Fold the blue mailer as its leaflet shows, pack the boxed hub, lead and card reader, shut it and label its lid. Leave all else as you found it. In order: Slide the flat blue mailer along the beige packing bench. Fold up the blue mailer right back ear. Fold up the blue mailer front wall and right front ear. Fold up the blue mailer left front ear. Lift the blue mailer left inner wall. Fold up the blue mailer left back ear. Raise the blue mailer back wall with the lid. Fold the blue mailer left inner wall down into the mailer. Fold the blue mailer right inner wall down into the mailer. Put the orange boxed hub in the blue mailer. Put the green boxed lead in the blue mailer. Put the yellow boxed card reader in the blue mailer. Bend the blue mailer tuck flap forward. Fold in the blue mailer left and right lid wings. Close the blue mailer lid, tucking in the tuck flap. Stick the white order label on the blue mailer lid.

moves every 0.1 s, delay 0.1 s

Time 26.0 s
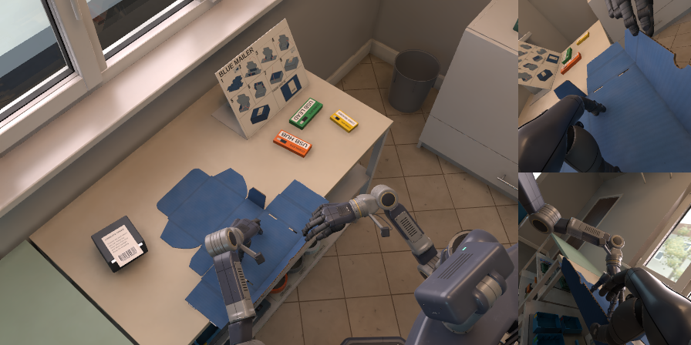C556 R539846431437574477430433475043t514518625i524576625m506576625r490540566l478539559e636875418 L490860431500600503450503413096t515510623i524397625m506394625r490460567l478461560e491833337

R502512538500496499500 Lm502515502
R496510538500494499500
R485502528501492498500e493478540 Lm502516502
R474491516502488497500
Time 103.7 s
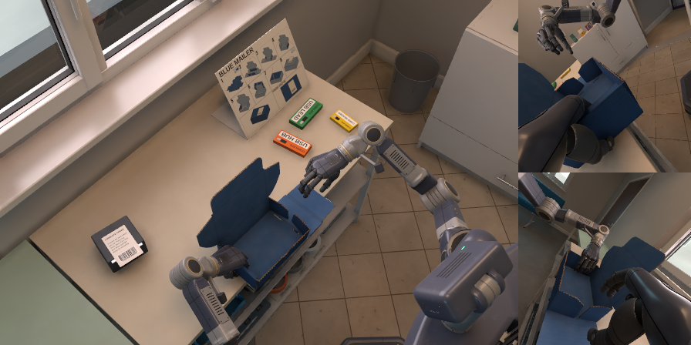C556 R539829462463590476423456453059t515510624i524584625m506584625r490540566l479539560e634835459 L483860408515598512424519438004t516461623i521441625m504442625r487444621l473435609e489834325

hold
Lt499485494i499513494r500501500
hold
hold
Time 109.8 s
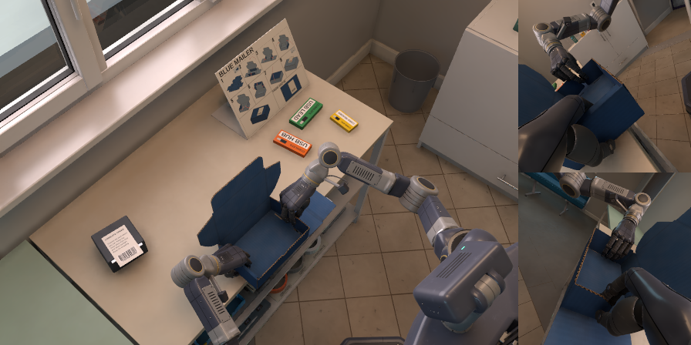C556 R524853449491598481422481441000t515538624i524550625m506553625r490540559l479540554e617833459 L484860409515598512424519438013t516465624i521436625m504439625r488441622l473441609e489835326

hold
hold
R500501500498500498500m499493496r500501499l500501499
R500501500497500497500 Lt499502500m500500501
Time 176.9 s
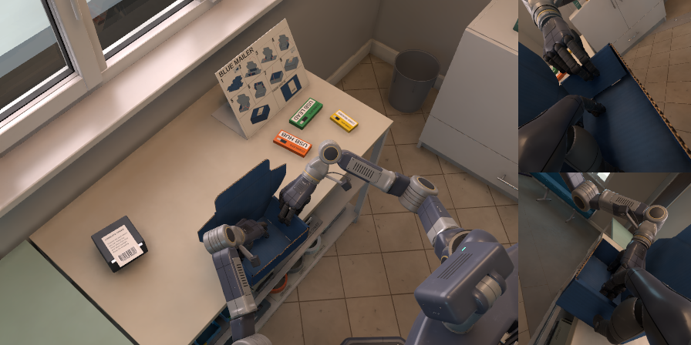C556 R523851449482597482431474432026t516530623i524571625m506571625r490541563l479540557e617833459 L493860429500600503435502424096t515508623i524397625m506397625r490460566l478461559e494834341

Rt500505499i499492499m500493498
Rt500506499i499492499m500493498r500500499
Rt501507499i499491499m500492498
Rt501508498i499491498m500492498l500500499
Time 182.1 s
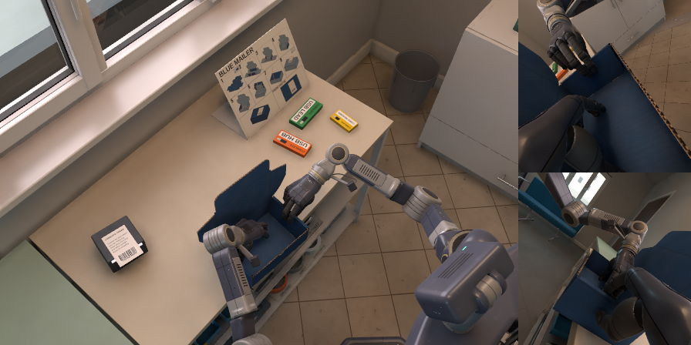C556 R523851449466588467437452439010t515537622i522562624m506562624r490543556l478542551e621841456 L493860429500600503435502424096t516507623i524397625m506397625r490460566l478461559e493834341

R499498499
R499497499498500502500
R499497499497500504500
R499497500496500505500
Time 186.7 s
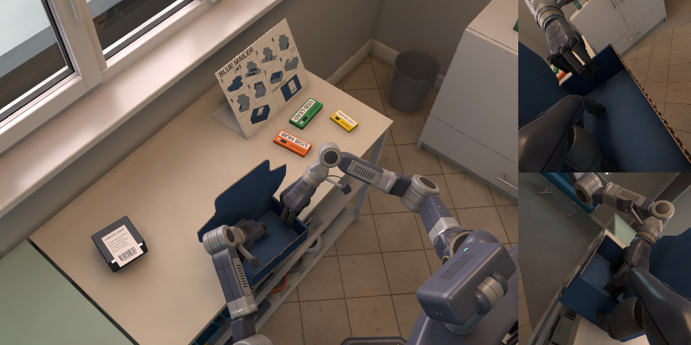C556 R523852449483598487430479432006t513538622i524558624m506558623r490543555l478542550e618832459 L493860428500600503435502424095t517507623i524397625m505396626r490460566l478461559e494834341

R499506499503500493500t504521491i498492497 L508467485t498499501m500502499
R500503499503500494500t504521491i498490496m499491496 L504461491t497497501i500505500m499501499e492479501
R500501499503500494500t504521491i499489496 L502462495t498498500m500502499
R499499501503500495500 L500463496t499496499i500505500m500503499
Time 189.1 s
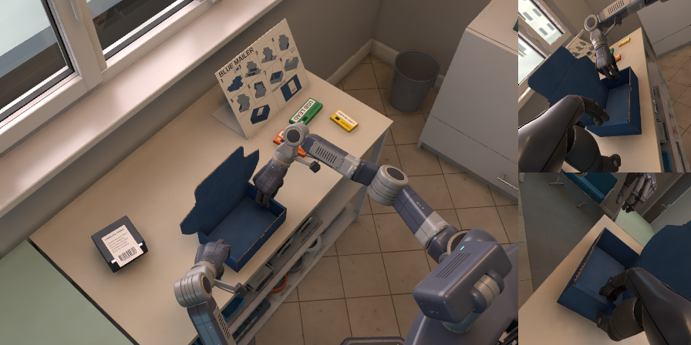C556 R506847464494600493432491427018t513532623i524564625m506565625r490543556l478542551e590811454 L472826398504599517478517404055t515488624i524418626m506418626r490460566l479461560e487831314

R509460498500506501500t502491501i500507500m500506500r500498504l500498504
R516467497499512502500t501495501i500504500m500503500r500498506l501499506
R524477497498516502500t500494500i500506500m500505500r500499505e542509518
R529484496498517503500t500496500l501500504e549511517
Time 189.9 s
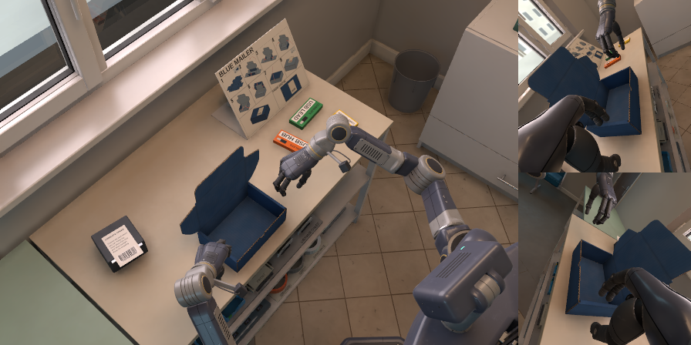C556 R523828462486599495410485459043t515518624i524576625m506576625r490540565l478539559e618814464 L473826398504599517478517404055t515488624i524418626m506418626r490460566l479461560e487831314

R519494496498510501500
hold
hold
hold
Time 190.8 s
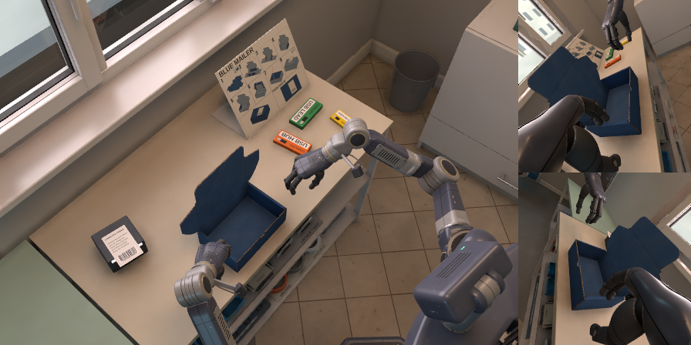C556 R530826461483598494406483470046t515516624i523578625m506578625r490540566l478539559e629817465 L473826398504599517478517404055t515488624i524418626m506418626r490460566l479461560e487831314

R501499499
L501499499
hold
R501498499 L501498499
R501495499e500493500 L501494499e500495500
R501489499e500487500 L501489499e500489500
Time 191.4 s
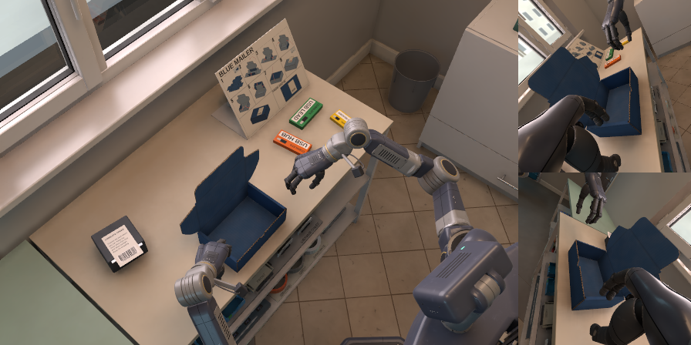C556 R530825461484598494406483470046t515516624i523578625m506578625r490540566l478539559e629815465 L473825398504599517478517404055t515488624i524418626m506418626r490460566l479461560e487830314

R501483499e500482500 L501484499e500484500
R501479499e498480500 L501479500e500480501
R500475500e497477500 L501474500e499476502
R500474499e497476500 L501473499e499476502
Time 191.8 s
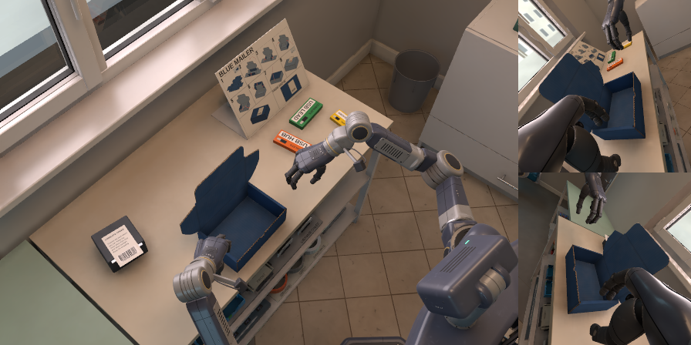C556 R530817461483598494406483470046t515516624i523578625m506578625r490540566l478539559e630809465 L473817398504599517478517404055t515488624i524418626m506418626r490460566l479461560e487824314

R501476499e498478500 L501477499e500478501
R501477499e499478500 L501478500e500478501
R501478500e499478500 L500478500e500479501
R501478500e499479500 L500478499e500479501
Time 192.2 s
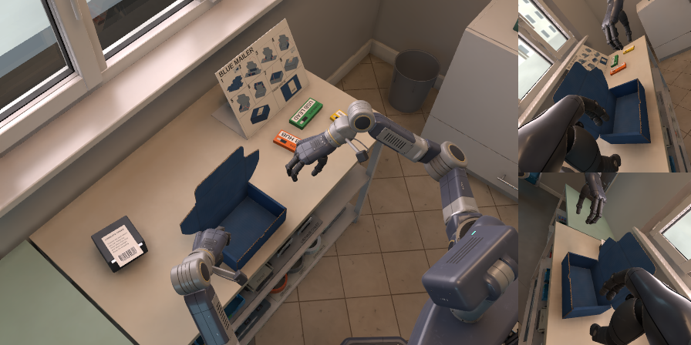C556 R530806460483598494406483470046t515516624i523578625m506578625r490540566l478539559e629799465 L473807398504599517478517404055t515488624i524418626m506418626r490460566l479461560e486814314

R501479499e498480500 L501478499e500479501
R501479499e498480500 L501478499e500479501
R501479499e498479500 L501479499e500479501
R501479499e499479500 L501479499e500479500
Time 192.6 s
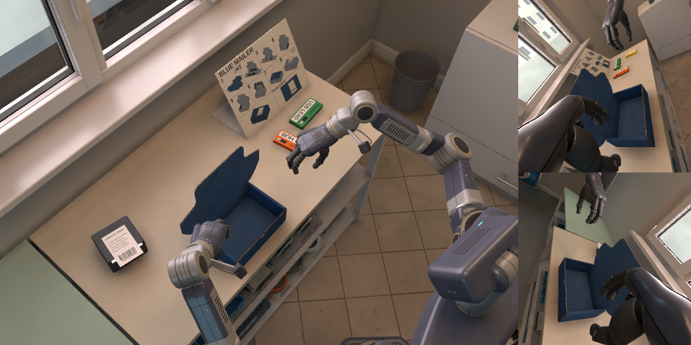C556 R530796461484598494406483470046t515516624i523578625m506578625r490540566l478539559e629787465 L473796398504599517478517404055t515488624i524418626m506418626r490460566l479461560e486802314

R501480499e499480500 L501480499e500480500
R501480499e498480500 L501479500e500480501
R500480500e498480500 L501480500e500480501
R500480500e498480500 L501480499e500481501
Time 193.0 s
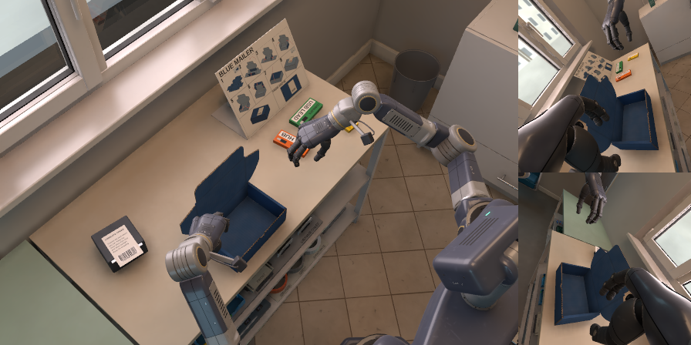C556 R530787461483598494406483470046t515516624i523578625m506578625r490540566l478539559e629778465 L473787398504599517478517404055t515488624i524418626m506418626r490460566l479461560e486793314

R501480499e498481500 L501481499e500482501
R501482499e499483500 L501482499e501483501
R501486499e500484499 L501486499e502484499
R501492499 L501492499
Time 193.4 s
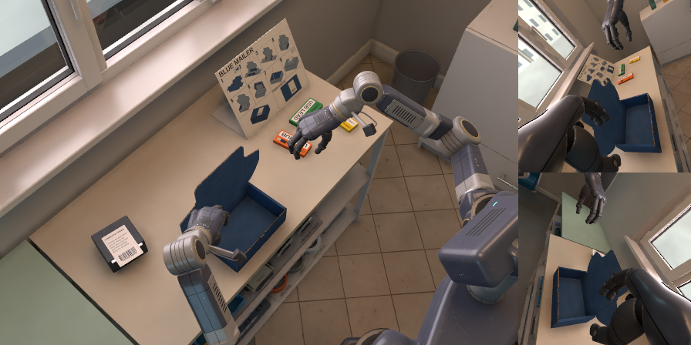C556 R530781461483598494406483470046t515516624i523578625m506578625r490540566l478539559e629772465 L473781398504599517478517404055t515488624i524418626m506418626r490460566l479461560e486787314

hold
hold
hold
hold
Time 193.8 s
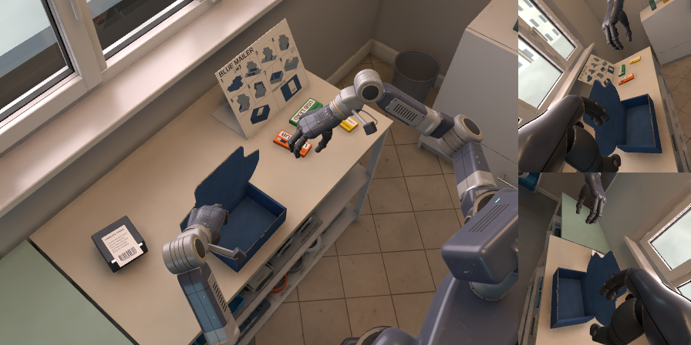C556 R530780461483598494406483470046t515516624i523578625m506578625r490540566l478539559e630770465 L473780398504599517478517404055t515488624i524418626m506418626r490460566l479461560e487785314

hold
Lt500501501i500499500
Lt500505501i500494501m500496500r500500503
Lt500513501i499488501m499489501r499501521l501503511
Lt500519499i498481499m498481500r497478548l499493536
Lt500518498i498483497m498481499r497448551l494462547
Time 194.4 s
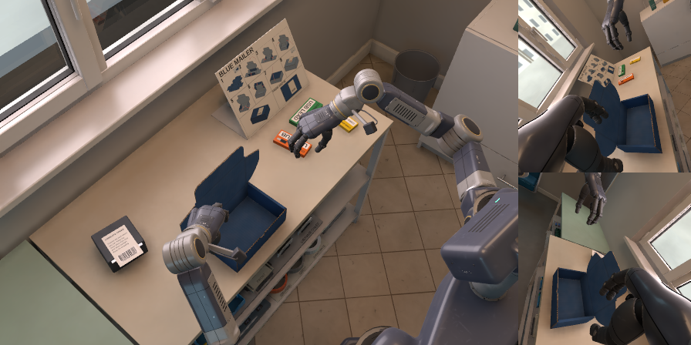C556 R530779461483598494406483470046t515516624i523578625m506578625r490540566l478539559e630770465 L473780398504599517478517404073t515498625i523408627m506410626r490462581l480464568e487785314

Lm499487499r498436529l491434528
Li499496499r500461507l494448506
Lr501483498l498472493
Lr500492498l501492496
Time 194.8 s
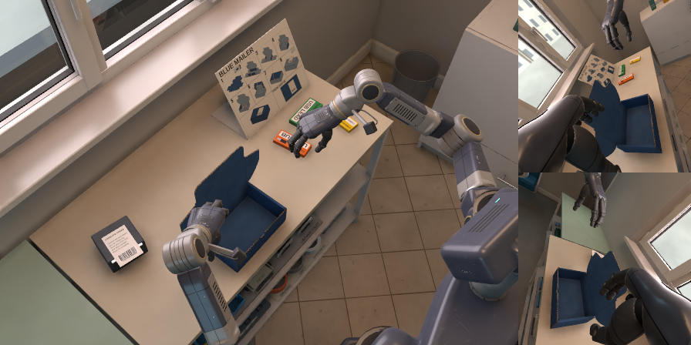C556 R530779461483598494406483470046t515516624i523578625m506578625r490540566l478539559e630770465 L473780398504599517478517404096t515512623i521394624m504394625r487400623l471402606e487785314

Rt500499500i500501500 Lr500494499l500494497
Rt500494502i500507502m500504501r500500503l501499501
Rt500484502i499514502m499513502r499500521l502496511
Rt501477500i498522500m499522501r497523548l499507535
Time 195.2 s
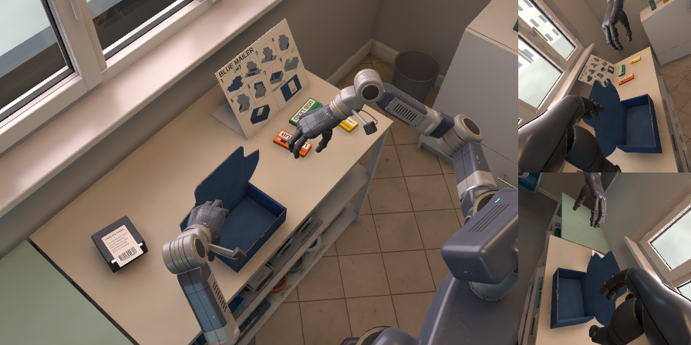C556 R530779461483598494406483470055t514512625i523583627m506580626r490540569l479538561e630770465 L473779398504599517478517404096t515512623i521394624m504394625r488393622l472396603e487785314

Rt501479497i498519497m498523499r496550551l495539546
Ri499512497r498564529l491563529
Rr500539507l492552507
Rr501518498l498529494
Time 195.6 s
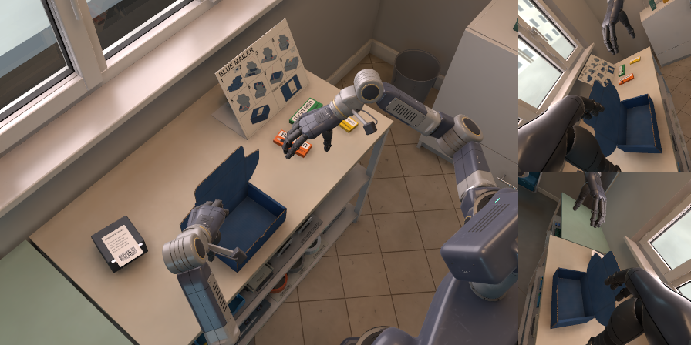C556 R530779461484598494406483470096t515488623i521605624m504606625r487600623l471594607e630770465 L473779398504599517478517404096t515512623i521394624m504394625r488393622l471396602e487785314

Rr501507499
Rl502504497
hold
hold
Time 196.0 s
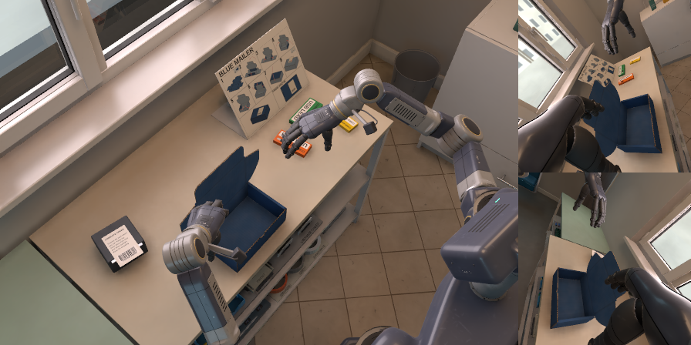C556 R530779461483598494406483470096t515488623i521605624m504606625r488606622l472602604e630770465 L473779398504599517478517404096t515512623i521394624m504394625r488393622l471396602e487785314

Rl499503498
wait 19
B504495496
B512486490
L501500503500500500500 B521475482
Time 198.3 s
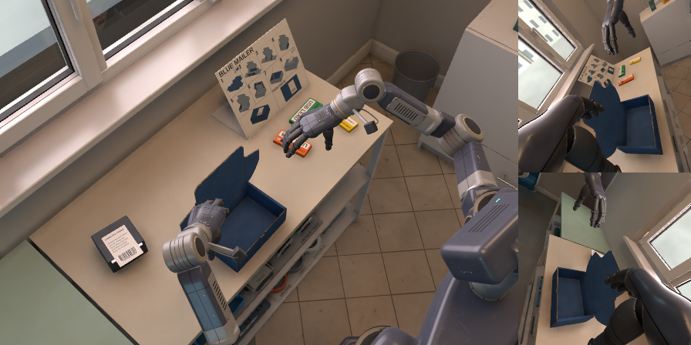C556 R532779463484599495406483471096t515488623i521605624m504606625r488607622l473601604e631770468 L473779401504598517477518404096t515512623i521394624m504394625r488393622l471396602e487785319

B528466475
B534459470
B538454468
B539453466
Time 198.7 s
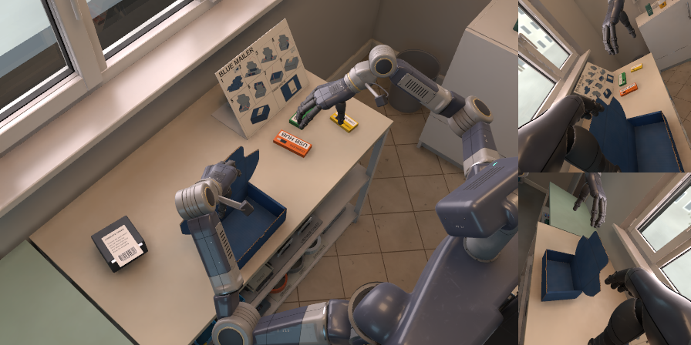C556 R545780494483598496404483480096t515488623i521605624m504606625r488607622l473601604e644770487 L481780437506598516469517407096t515512623i521394624m504394625r488393622l471396602e487785352

B537454467
B534458470
B529465474
B522474480
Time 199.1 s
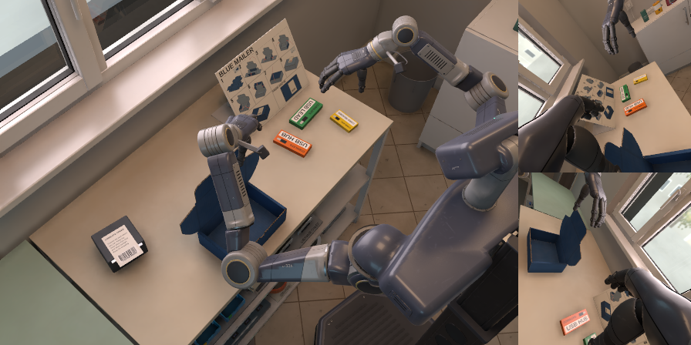C556 R562780523483598497402482489096t515488623i521605624m504606625r488607622l473601604e660770507 L494780472507599516460517410096t515512623i521394624m504394625r488393622l471396602e491785386

B513484488
B505494495
hold
L499499496
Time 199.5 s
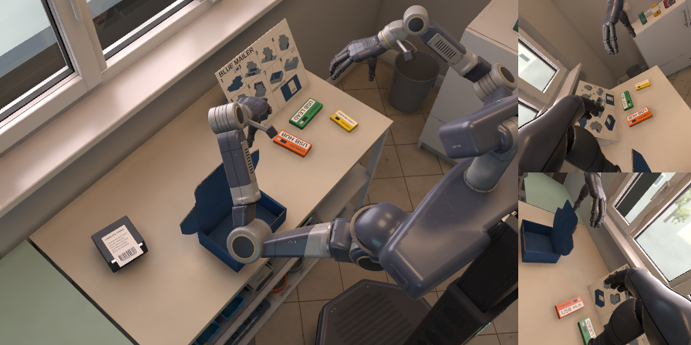C556 R566779529482598498402482491096t515488623i521605624m504606625r488607622l473601604e664770511 L497779480507599515458517411096t515512623i521394624m504394625r488393622l471396602e492785394

hold
hold
hold
hold
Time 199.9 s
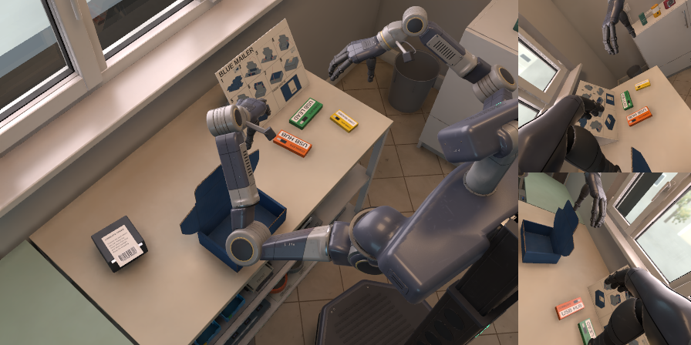C556 R566780529483598498402483491096t515488623i521605624m504606625r488607622l473601604e664770511 L496780480507598516458517411096t515512623i521394624m504394625r488393622l471396602e492785394

hold
hold
hold
hold
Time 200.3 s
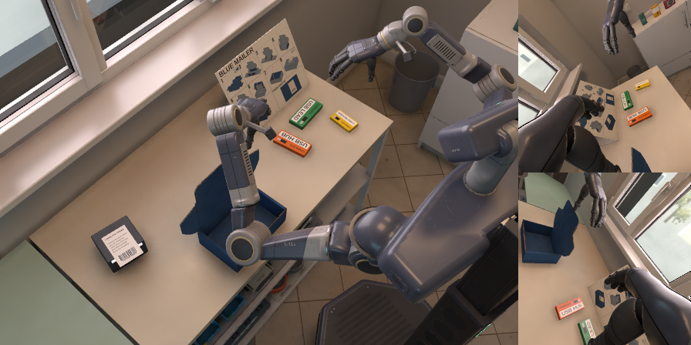C556 R566779528483598498402483491096t515488623i521605624m504606625r488607622l473601604e664770511 L496779479507598516458517411096t515512623i521394624m504394625r488393622l471396602e492785394

L509518513498501501500t500498501i500503501r500502500l500501501
L518536525497502502500t500493502i500507502m500502500r500504500l501502501
L522543530497503502500t500499500i500504501m500501500
L521542530497502502500t500494502i500505501m500503500r500504500l500502501
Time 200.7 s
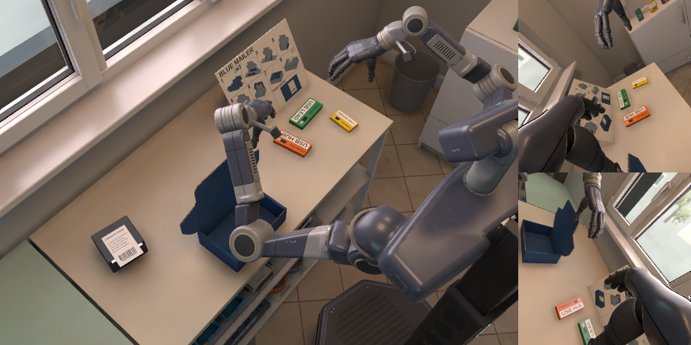C556 R566779528483598498402483491096t515488623i521605624m504606625r488607622l473601604e664770511 L501790486506599512456514411096t515508624i521399626m504395625r488396622l472398603e494788397

L521542529497502502500t500499500i500500499m500503500l499500500
L521541529497502502500t500496501i500501500m500501500r500504500l500503502e511507518
L521541529497502502500t500491501i500503500m500501500
L520541529497502502500t500497500i500503500m500505500r500504500l501501500
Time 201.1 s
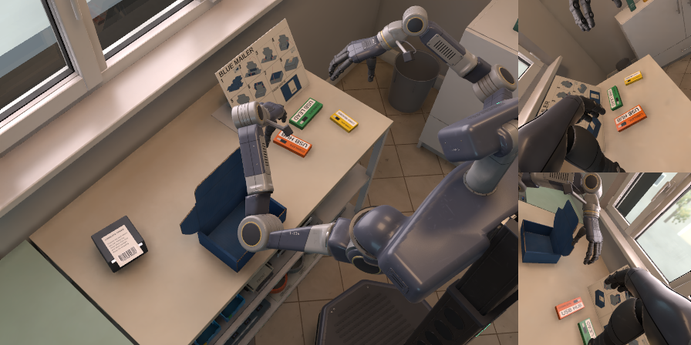C556 R566779528483598498402483491096t515488623i521605624m504606625r488607622l473601604e664770511 L510808500504600507453508412091t515505625i521401626m504397625r488400622l472400605e499793405

L520542529497503502500l500502501
L520541528497503502500t500501499i500501500m500505500r500503500
L518535525498502502500t500501500m499500500l500502501
L514527519498501502500t500494500i500504500m500501500l500502501
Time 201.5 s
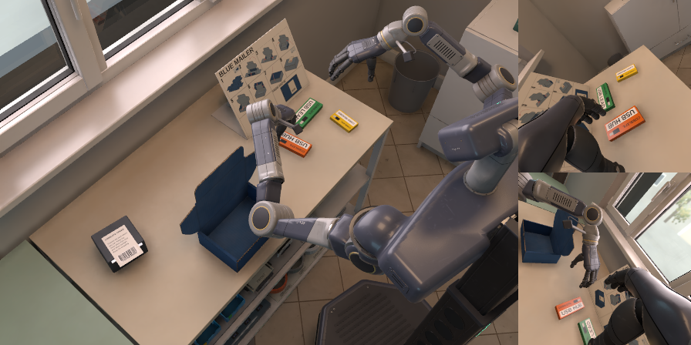C556 R566779529483598498402483491096t515488623i521605624m504606625r488607622l473601604e664770511 L518827513501600501449501414083t515501625i521404626m504403625r488404622l472402606e506795415

L507515510t500498500i500501500m500501500
L502504502t500492501i500503501m500503500
Lt500503500i500498500
Lt500504499
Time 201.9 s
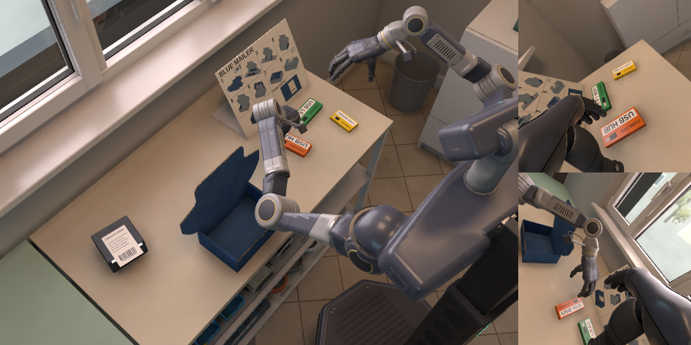C556 R566779529483598498402482491096t515488623i521605624m504606625r488607622l473601604e664770511 L521833517500600499449499414076t515496625i521407626m504404625r488405622l472404606e510795421

hold
hold
L500499499
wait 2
L500499499
hold
L500499499
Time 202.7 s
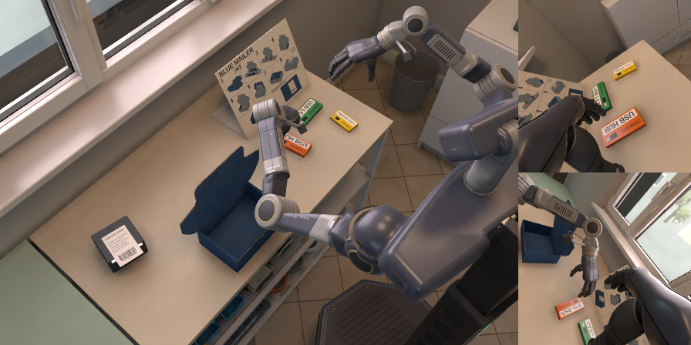C556 R566779528483598498402482491096t515488623i521605624m504606625r488607622l473601604e664770511 L521832517500600500449500414082t515501624i521405626m504405625r488405622l472404606e510795420

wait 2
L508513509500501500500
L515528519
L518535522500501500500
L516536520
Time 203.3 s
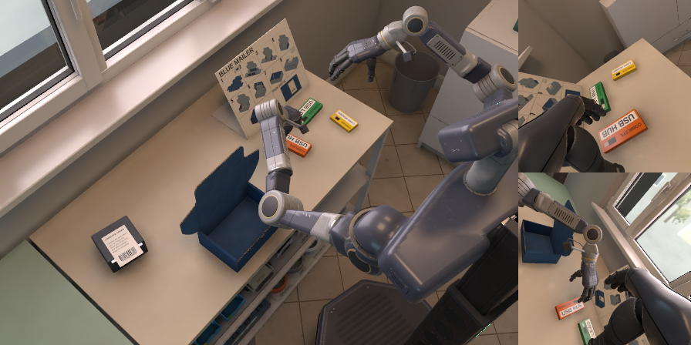C556 R566779528483598498402483491096t515488623i521605624m504606625r488607622l473601604e664770511 L524838521500600499448500415082t515501624i521405626m504405625r488405622l472404606e514796424

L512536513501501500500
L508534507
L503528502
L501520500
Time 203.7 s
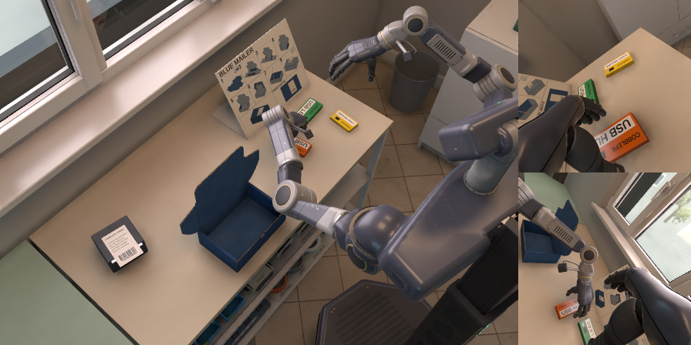C556 R566779529483598498402482491096t515488623i521605624m504606625r488607622l473601604e664770511 L529854528501600499447500415082t515501624i521405626m504405625r488405622l472404606e522797431

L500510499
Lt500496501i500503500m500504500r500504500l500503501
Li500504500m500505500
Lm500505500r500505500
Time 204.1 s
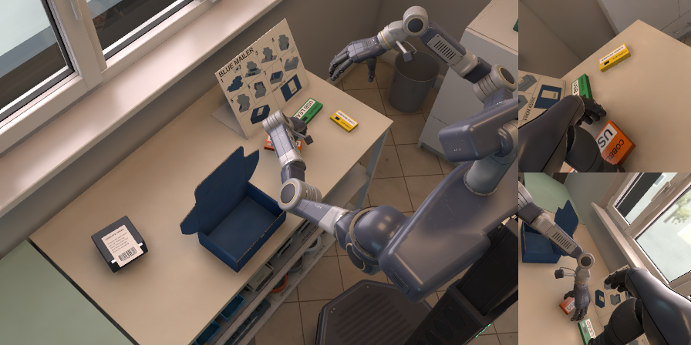C556 R566779528483598498402482491096t515488623i521605624m504606625r488607622l473601604e664770511 L529860529500600500447500415082t515502624i521406626m504406625r488406622l472405607e525797433

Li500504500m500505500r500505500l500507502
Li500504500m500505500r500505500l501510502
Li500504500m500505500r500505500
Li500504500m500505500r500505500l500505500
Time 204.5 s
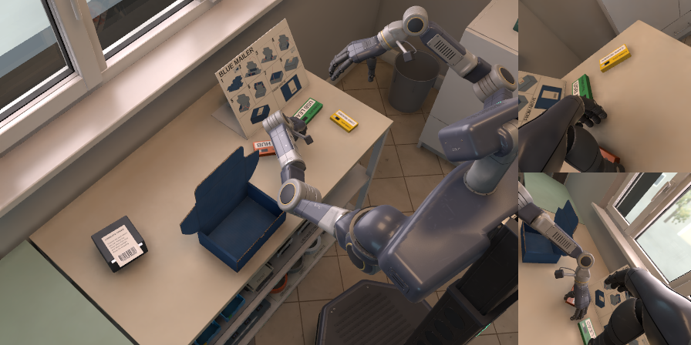C556 R566779528483598498402482491096t515488623i521605624m504606625r488607622l473601604e664770511 L529860529500600500447500415074t515501625i521411626m504413625r488412622l472413609e525797433

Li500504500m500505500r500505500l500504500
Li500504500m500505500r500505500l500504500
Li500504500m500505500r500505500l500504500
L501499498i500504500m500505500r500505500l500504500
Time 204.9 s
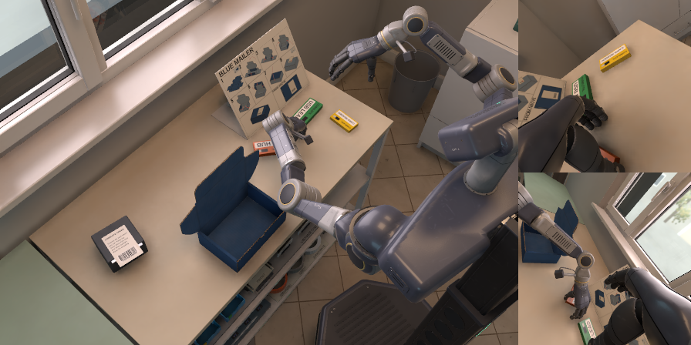C556 R566779529483598498402482491096t515488623i521605624m504606625r488607622l473601604e664770511 L529860529500600500447500415068t515501625i521417626m504420625r488419622l473420609e525797433

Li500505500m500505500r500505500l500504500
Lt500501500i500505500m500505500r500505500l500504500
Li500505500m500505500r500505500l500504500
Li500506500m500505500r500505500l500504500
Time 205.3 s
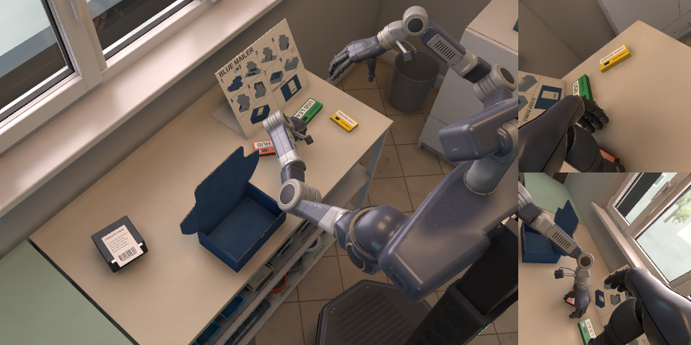C556 R566779529483598498402482491096t515488623i521605624m504606625r488607622l473601604e664770511 L529860529500600500447500415062t515501625i521423626m504426625r488426622l473426609e525797433

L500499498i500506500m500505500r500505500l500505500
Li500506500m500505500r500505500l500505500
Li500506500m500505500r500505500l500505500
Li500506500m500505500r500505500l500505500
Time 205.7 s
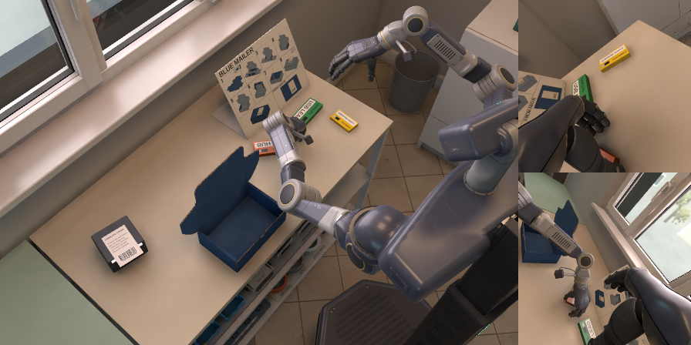C556 R566779529483598498402482491096t515488623i521605624m504606625r488607622l473601604e664770511 L529860528500600500447500415055t515502625i521430626m504433625r488432622l472432609e525797432

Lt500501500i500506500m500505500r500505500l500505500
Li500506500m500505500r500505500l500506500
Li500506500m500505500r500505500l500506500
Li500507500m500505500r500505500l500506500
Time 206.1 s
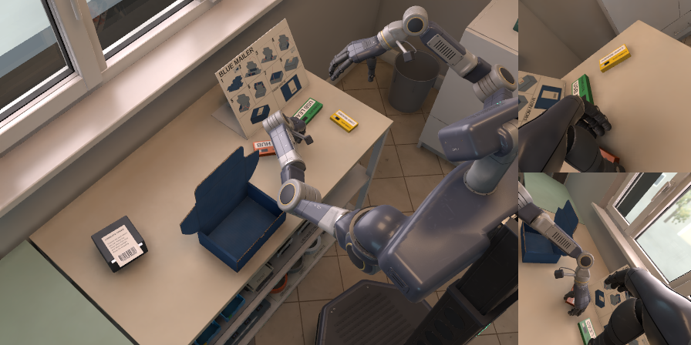C556 R566779529483598498402482491096t515488623i521605624m504606625r488607622l473601604e664770511 L529860528500600500447500415049t515503625i521438626m504439625r488439622l472439609e525797432

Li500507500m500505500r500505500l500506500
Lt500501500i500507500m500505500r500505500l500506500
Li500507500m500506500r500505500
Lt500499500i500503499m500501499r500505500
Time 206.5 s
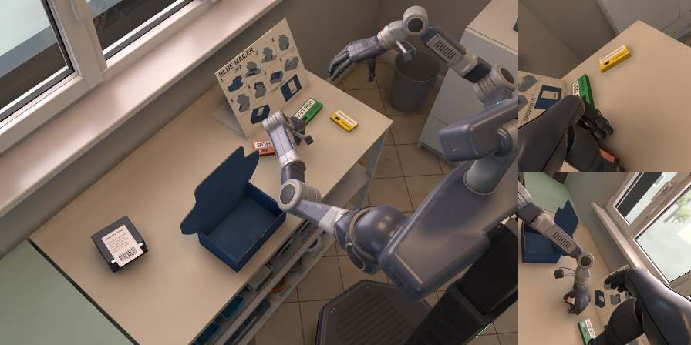C556 R566779529483598498402482491096t515488623i521605624m504606625r488607622l473601604e664770511 L529860528500600500447500415043t515503625i521446626m504446626r488445622l472446610e525797433

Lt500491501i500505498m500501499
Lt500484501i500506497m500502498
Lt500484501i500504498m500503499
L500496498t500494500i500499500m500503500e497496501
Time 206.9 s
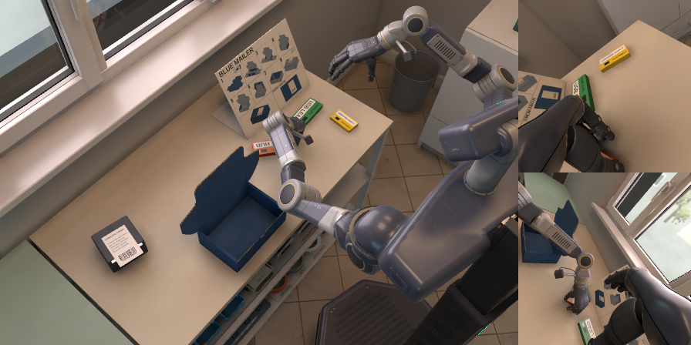C556 R566779529483598498402482491096t515488623i521605624m504606625r488607622l473601604e664770511 L529860528500600500447500415029t515495625i520456623m504448624r488449622l472447609e525797433

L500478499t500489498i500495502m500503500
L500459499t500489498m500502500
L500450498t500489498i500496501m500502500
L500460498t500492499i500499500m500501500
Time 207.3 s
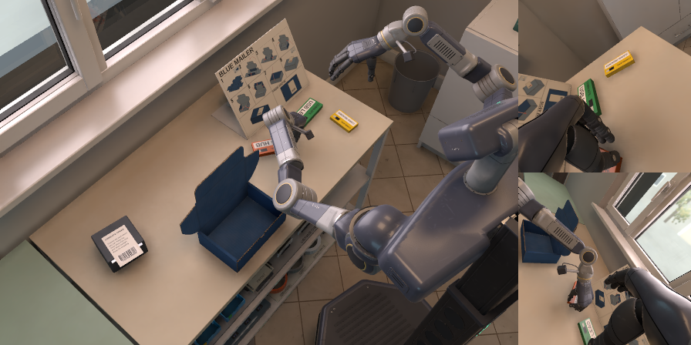C556 R566779529483598498402482491096t515488623i521605624m504606625r488607622l473601604e664770511 L529851529500600500447500415011t515481624i520457623m504452624r488449622l472447609e521795431

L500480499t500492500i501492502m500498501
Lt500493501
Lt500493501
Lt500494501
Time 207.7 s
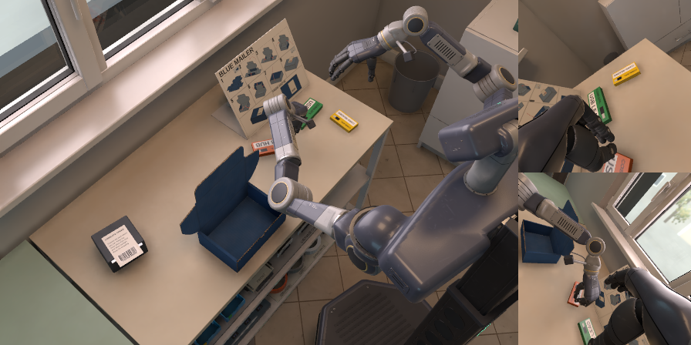C556 R566779529483598498402482491096t515488623i521605624m504606625r488607622l473601604e664770511 L529841529500600500447500415003t516470624i520455624m504450625r488449622l472447609e518793431

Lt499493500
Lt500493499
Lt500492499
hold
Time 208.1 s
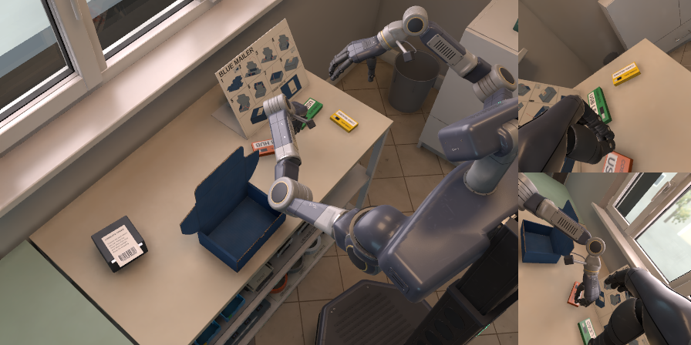C556 R566779528483598498402482491096t515488623i521605624m504606625r488607622l473601604e664770511 L529841529500600500447500415000t515464625i521453625m504450625r488449622l472447609e519793431

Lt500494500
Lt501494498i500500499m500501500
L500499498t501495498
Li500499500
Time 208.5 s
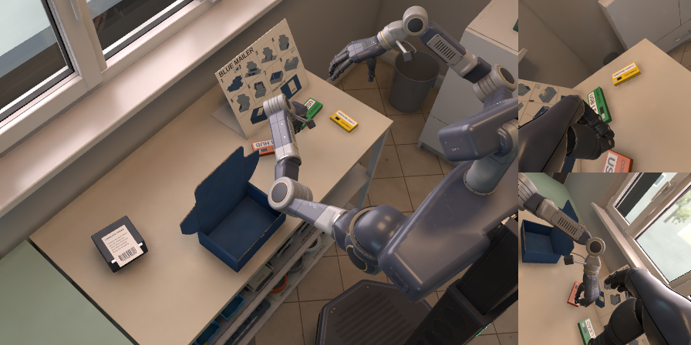C556 R566779529483598498402482491096t515488623i521605624m504606625r488607622l473601604e664770511 L529841529500600500447500415000t515461625i521452625m504450625r488449622l472447609e519793431

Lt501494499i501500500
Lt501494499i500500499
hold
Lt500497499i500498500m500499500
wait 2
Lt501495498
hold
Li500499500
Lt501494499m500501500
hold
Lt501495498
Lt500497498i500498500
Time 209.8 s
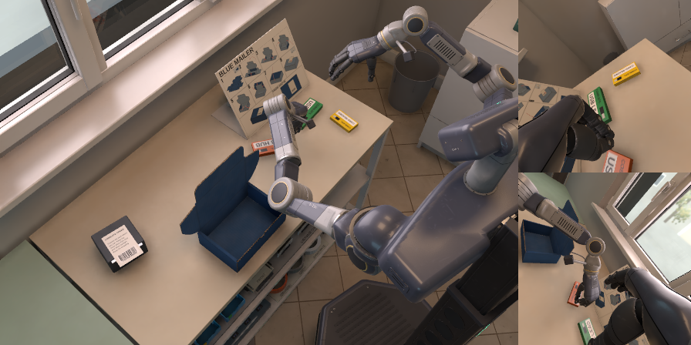C556 R566779528483598498402482491096t515488623i521605624m504606625r488607622l473601604e664770511 L529841528500600500447500415000t514461625i521452625m504451625r488449622l472447609e518793431

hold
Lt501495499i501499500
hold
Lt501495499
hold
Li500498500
